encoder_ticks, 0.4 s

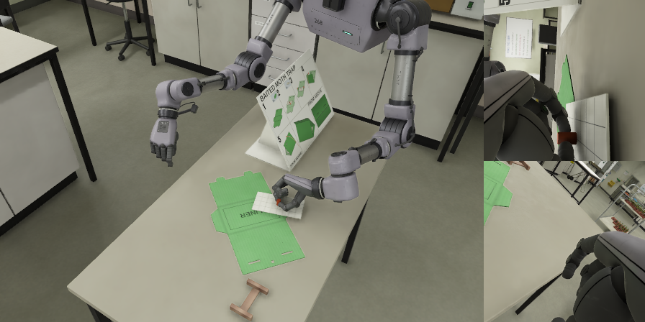R joints 41 -6 61 24 -67 -41, 693 -123 53, 10 9 -99, 74 66 14, 29, tips 15 16 108, 24 76 110, 5 44 74, -11 40 66, -27 38 60. L joints 9 18 94 76 -71 -118, 543 210 16, 69 -29 -66, 23 96 -18, 3, tips 15 -32 108, 22 -55 109, 5 -44 73, -11 -40 65, -27 -38 59. Torso joints 478. Base. Camera 1177 747 921, -50 -55 -67, -74 67 1
2518,1978,2744,2320,1283,1579,29,15,16,108,24,76,110,5,44,74,-11,40,66,-27,38,60,2156,2257,3122,2914,1235,708,3,15,-32,108,22,-55,109,5,-44,73,-11,-40,65,-27,-38,59,478,0,0,2048

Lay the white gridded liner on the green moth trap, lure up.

2517,1978,2744,2320,1283,1579,29,16,17,109,24,76,110,5,43,75,-11,40,67,-27,38,60,2158,2267,3156,2913,1223,752,0,16,-40,106,21,-47,106,5,-44,68,-11,-40,61,-27,-38,55,478,0,0,2048
